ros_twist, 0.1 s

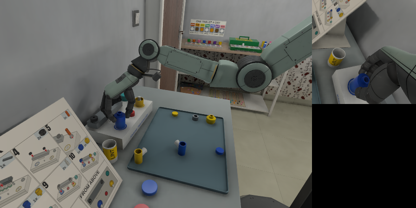R 782 1 906, 0 0 -100, 87 49 0, 32, tips 20 29 148, 32 80 149, 8 81 149, -13 52 68. Base. Camera 581 572 1291, 10 -87 -49, -99 -13 4

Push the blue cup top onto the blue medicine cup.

twist: {linear: {x: 0.003, y: -0.002, z: -0.003}, angular: {x: 0.00, y: 0.00, z: 0.00}}
gripper: {position: 0.017}
thumb: {thumb_x: 0.000, thumb_y: 0.000, thumb_z: 0.000}
index: {index_x: 0.000, index_y: 0.000, index_z: 0.000}
middle: {middle_x: 0.000, middle_y: 0.000, middle_z: 0.000}
ring: {ring_x: 0.000, ring_y: 0.000, ring_z: 0.000}
cmd_vel: {linear: {x: 0.000, y: 0.000}, angular: {z: 0.00}}
